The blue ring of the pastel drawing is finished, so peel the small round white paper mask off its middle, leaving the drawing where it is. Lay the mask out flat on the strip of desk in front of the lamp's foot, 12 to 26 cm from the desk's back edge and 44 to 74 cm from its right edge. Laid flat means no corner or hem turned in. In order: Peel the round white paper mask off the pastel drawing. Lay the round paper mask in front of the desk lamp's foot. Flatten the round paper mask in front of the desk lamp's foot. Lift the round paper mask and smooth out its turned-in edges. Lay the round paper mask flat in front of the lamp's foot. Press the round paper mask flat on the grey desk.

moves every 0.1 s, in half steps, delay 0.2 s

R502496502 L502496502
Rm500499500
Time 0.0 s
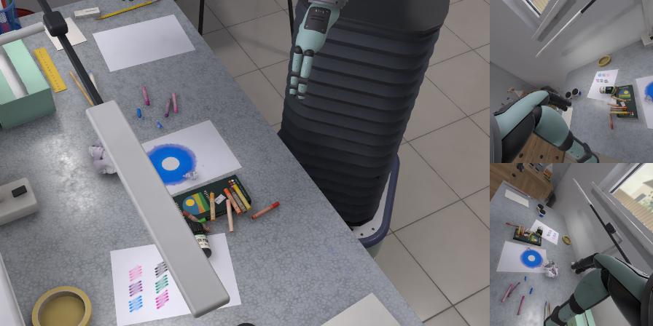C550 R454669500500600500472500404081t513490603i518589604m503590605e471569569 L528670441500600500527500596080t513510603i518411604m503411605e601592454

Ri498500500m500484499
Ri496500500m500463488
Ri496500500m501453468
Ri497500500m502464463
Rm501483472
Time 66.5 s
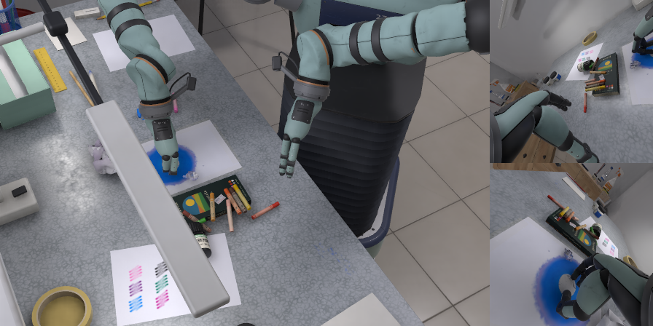C550 R469742450497599512524513404012t514522590i514557591m505536563e437676533 L528720441500600500527500596080t513510603i518411604m503411605e595639439

R502490502518500504500
R502490502518500504500
R502492504516500504500
R502490504516500506500i500500499
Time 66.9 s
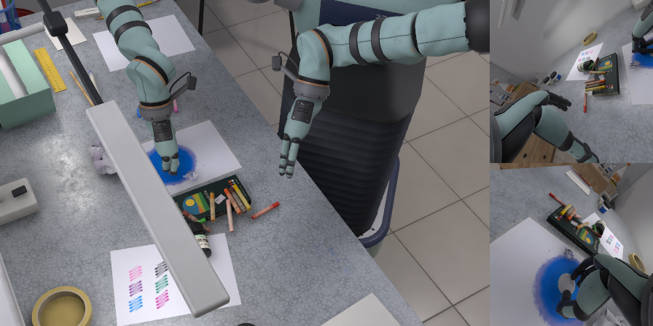C550 R469741451495597524524525406012t514522590i514557592m505536563e436678529 L528720441500600500527500596080t513510603i518411604m503411605e595639439

R502492502514500504500
R502492502510500502500
R502494502506500502500
hold
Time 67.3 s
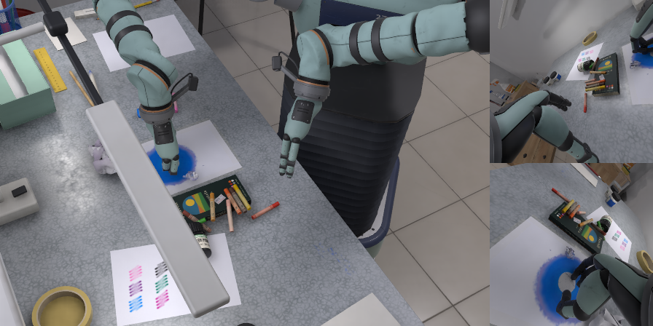C550 R469739451492594534523535409012t514522590i514557591m505536563e436680524 L528720441500600500527500596080t513510603i518411604m503411605e595639439

hold
R502496498496500500500
R504498496490500498500
R504502496478500496500
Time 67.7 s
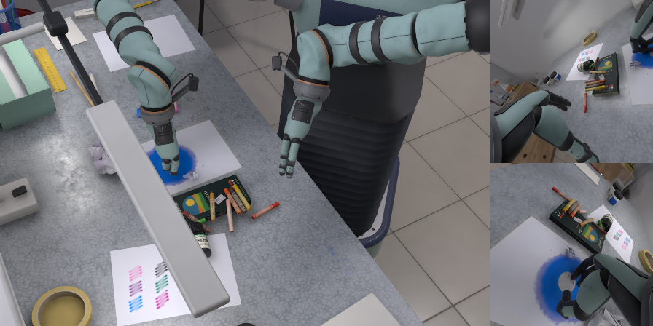C550 R469739451492594534523535409012t514522590i514557591m505536563e436680524 L528720441500600500527500596080t513510603i518411604m503411605e595639439

R502504496468502493500
R502506500466502491500
R502506502466500491500
R502504504476498494500
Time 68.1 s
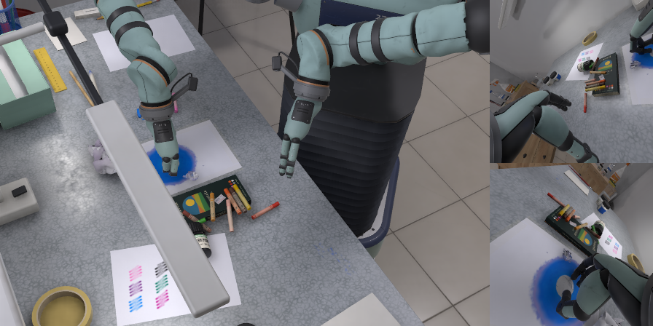C550 R469741449497599514523514404012t514522590i514557591m505536563e436677532 L528720441500600500527500596080t513510603i518411604m503411605e595639439

R502502504486498496500
hold
hold
hold
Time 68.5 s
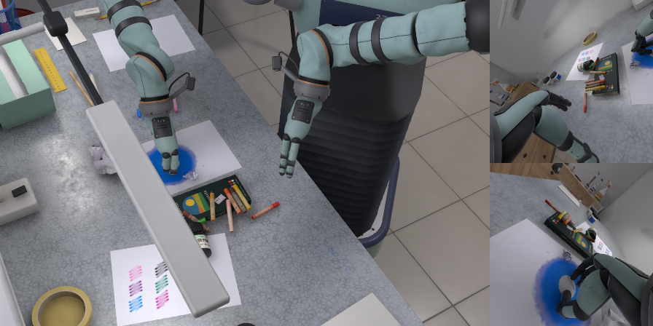C550 R469742449500600501524501403012t514522590i514557591m505536563e437673536 L528720441500600500527500596080t513510603i518411604m503411605e595639439

Rt500502500i500498500
Rt501505500i501495500
hold
Ri500495500
Ri500495500
Rt500501500
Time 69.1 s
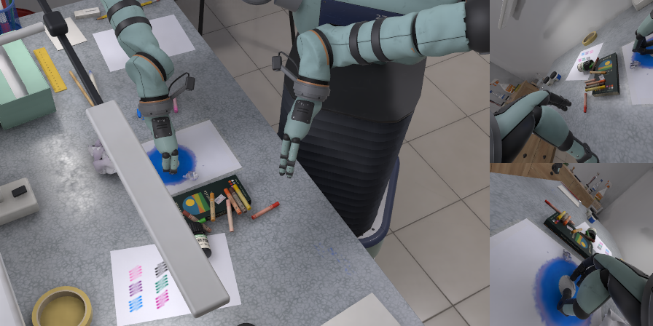C550 R469742449500600501524501403006t515526590i515553591m505536563e437673536 L528720441500600500527500596080t513510603i518411604m503411605e595639439

Rt500502500i501495500
Rt500502500i501495500
R502498504t500503500i501495500
Rt500504500i501495499
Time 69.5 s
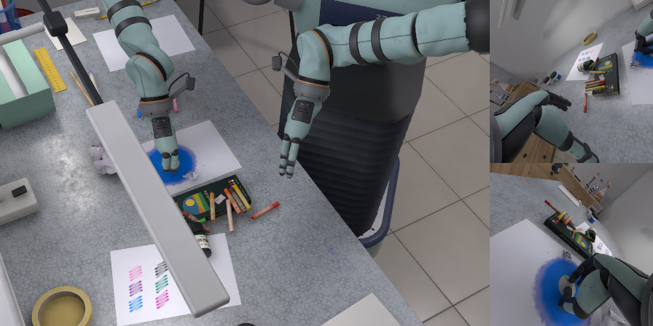C550 R469742449500600501524501403001t515528590i516548592m505536563e437673536 L528720441500600500527500596080t513510603i518411604m503411605e595639439

Ri500499499
Rt500504500
Rt500504500
R502496502
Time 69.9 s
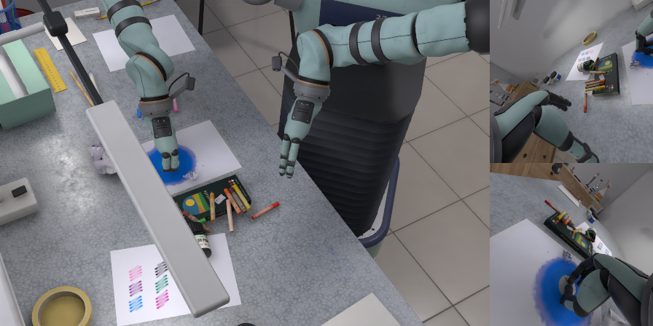C550 R469742449500600501524501403000t515532590i516546592m505536563e437673536 L528720441500600500527500596080t513510603i518411604m503411605e595639439

Rt500504500
R504496498t500504500
R504498496
R504498496t500504500
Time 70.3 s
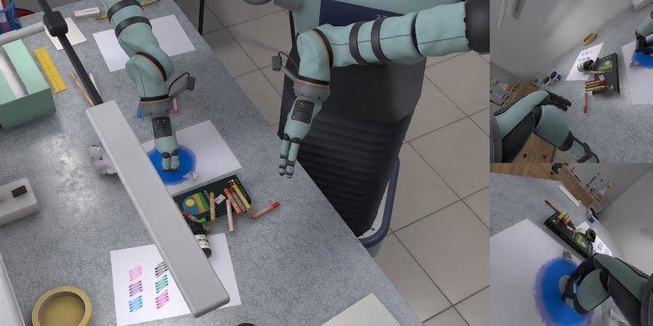C550 R469742449500600501524501403000t515536591i516547592m505536563e437674535 L528720441500600500528500596080t513510603i518411604m503411605e595639439

R504496496t500500499
Rt501507495i501493496m500500498
R502498498t503514490i503487491m500500497
R502498498t504519486i504483488
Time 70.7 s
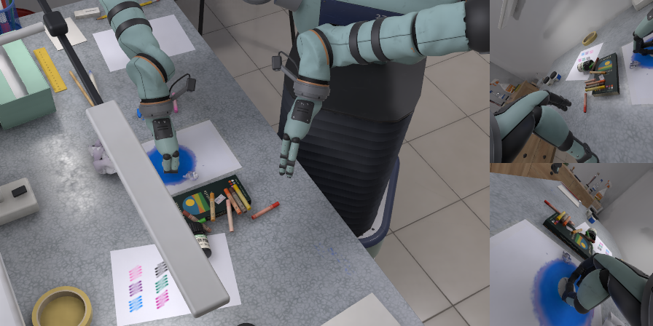C550 R470742448500600501524501403000t515536591i516546591m505537563e437675535 L528720441500600500527500596080t513510603i518411604m503411605e595639439

R504496498m500500497
Rm500500497
hold
Rm500500497
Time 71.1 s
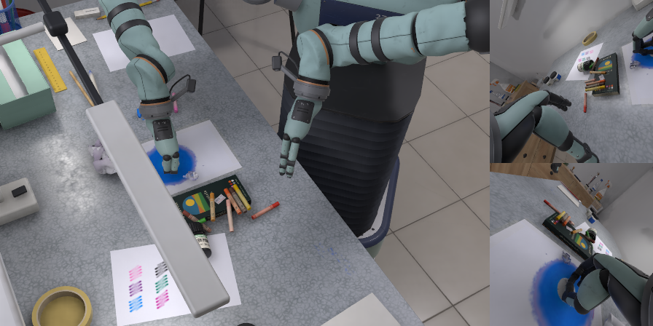C550 R470742448500600501524501403000t515536591i516545591m505537558e437676534 L528720441500600500527500596080t513510603i518411604m503411605e595639439

hold
Rm500500497
hold
Rm500500498
Rm500501498
hold
R502494500502502502500
R502492500506502502500
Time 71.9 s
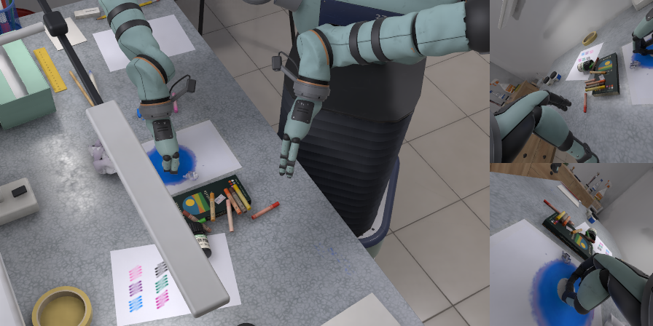C550 R470742448500600501524501403000t515536591i516545591m506537553e437676534 L528720441500600500527500596080t513510603i518411604m503411605e595639439

R502492502512500504500
R502490502514500504500
R502490502516500504500
R502490504518500504500
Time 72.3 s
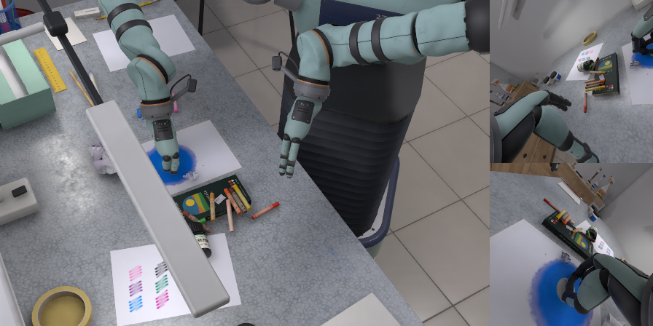C550 R470742448498600508524508403000t515536591i516545591m505538553e436677532 L528720441500600500527500596080t513510603i518411604m503411605e595639439

R502490504518500504500
R502492502516500504500
R502492502510500504500
hold
